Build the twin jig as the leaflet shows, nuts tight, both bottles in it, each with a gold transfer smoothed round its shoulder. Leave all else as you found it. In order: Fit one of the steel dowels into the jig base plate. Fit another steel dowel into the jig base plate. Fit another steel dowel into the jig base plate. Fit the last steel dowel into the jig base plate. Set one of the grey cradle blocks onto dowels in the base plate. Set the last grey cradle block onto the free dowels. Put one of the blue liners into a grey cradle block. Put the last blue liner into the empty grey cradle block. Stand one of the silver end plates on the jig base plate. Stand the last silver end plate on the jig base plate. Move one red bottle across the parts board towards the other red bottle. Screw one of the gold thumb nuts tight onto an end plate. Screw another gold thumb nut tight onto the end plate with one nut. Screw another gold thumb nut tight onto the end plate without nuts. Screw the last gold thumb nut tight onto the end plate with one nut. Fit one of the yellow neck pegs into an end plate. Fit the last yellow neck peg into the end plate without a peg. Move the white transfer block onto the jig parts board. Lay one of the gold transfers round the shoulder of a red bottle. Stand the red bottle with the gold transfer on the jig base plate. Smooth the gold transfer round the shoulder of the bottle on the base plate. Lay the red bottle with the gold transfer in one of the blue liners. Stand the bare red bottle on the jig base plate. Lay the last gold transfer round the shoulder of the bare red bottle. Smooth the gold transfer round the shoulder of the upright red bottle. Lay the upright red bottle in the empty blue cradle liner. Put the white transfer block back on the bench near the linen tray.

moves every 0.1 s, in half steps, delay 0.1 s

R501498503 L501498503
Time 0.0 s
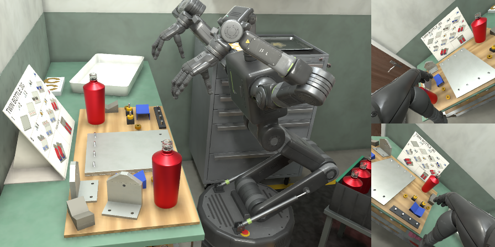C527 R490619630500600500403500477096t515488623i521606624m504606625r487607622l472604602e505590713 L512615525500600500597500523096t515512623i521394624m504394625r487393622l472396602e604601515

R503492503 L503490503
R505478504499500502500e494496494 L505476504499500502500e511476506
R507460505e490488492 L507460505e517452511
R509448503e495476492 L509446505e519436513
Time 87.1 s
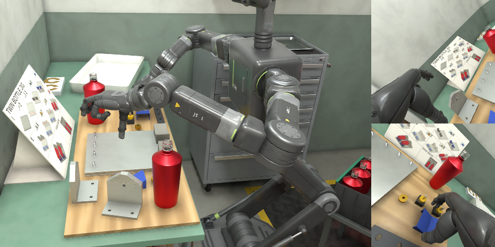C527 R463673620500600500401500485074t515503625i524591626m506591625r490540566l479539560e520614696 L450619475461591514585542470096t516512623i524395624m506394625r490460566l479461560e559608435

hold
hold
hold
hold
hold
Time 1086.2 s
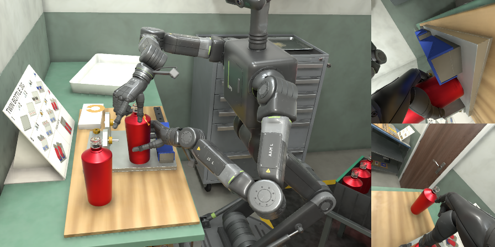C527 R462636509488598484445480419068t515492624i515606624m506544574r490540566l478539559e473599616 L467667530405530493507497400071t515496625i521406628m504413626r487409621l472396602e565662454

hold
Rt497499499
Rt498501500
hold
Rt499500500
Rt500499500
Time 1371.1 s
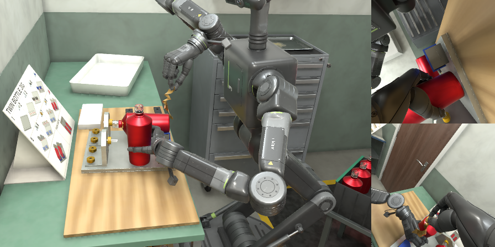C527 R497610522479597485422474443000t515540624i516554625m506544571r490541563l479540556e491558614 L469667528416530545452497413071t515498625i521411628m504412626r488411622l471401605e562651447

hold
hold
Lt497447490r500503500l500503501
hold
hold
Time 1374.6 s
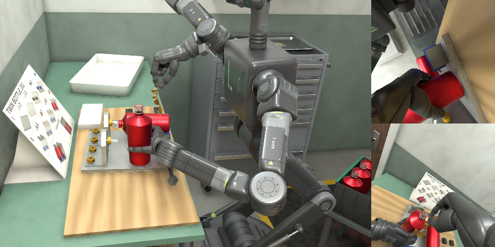C527 R485609525474596501404474503000t515540624i516554625m506544571r490541563l479540556e499554598 L469667528416530545452497413071t515498625i521411628m504412626r488411622l473402606e562651447

R492496504500512500500 Lr500506500l499500500
R494498504500512500500
R494498504500512500500
R497498503500510500500
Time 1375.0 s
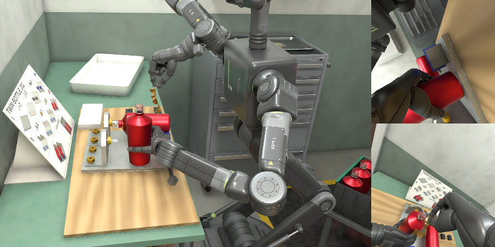C527 R484609525474597503404474512000t515540624i516554625m506544571r490541563l479540556e500554596 L469667528416530545452497413071t514498625i521411628m505412626r488411622l472401605e562651447

R497498503500510500500
R497498503500510500500
R497498503500508500500
R496496505500506500500
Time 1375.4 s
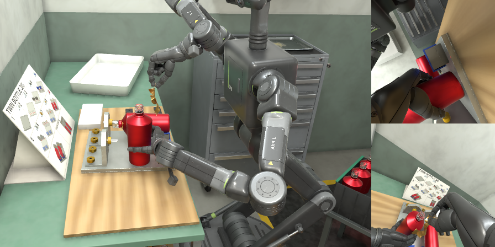C527 R483609525475597505405474519000t515540624i516554625m506544571r490541563l479540556e500555594 L469667528416530545452497413071t514498625i521411628m505412626r488411622l472401605e562651447

R498496506500506500500
R499498504500506500500
R499498502500506500500
R499498502
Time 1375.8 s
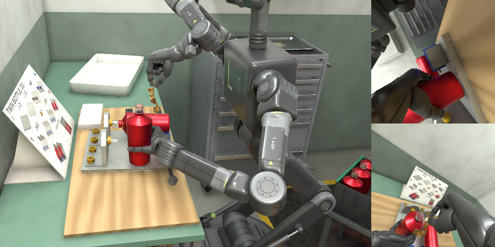C527 R482609525475597506406474523000t515540624i516554625m506544571r490541563l479540556e501555593 L469667528416530545452497413071t514498625i521411628m505412626r488411622l472401605e562651447

R501498504499502502500
hold
hold
Lt497447490r500505500
hold
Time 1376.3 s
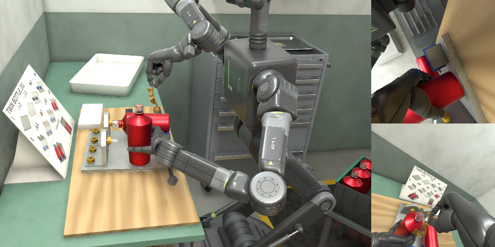C527 R482609526474596506406474524000t515540624i516554625m506544571r490541563l479540556e501555593 L469667528416530546452497413071t515498625i521411628m505412626r488411622l472401605e562651447

hold
R501498504
R498500506
R497502508
R497502508
R497500508
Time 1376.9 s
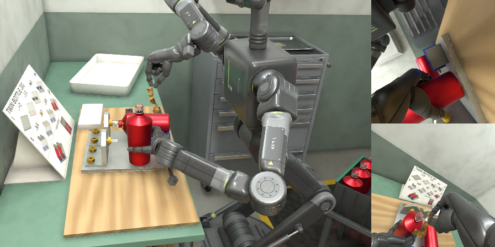C527 R481609526474596507406474524000t515540624i516554625m506544571r490541563l479540556e500555594 L469667528416530545452497413071t515498625i521411628m505412626r488411622l472401605e562651447

R497500508
R497500508
R498502506
R498502506
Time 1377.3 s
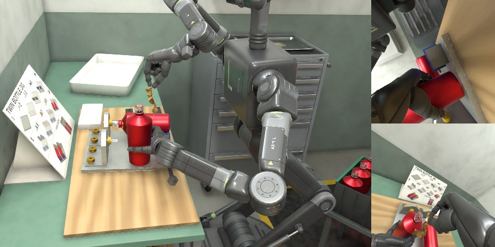C527 R480610527474596507406474524000t515540624i516554625m506544571r490541563l479540556e499556594 L469667528416530545452497413071t515498625i521411628m505412626r488411622l472401605e562651447

R498502506
R496502505
R496502505
R498502506
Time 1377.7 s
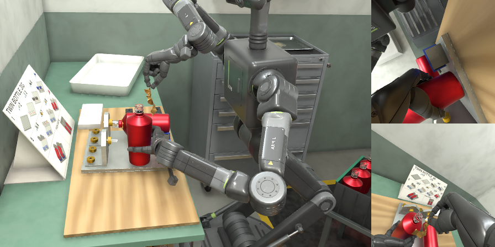C527 R479611528475596507406474524000t515540624i516554625m506544571r490541563l479540556e499556595 L469667528416530545452497413071t514498625i521411628m505412626r488411622l472401605e562651447

R499502504 Lt498448490l498502501
R499502504
R499504504
R499504504
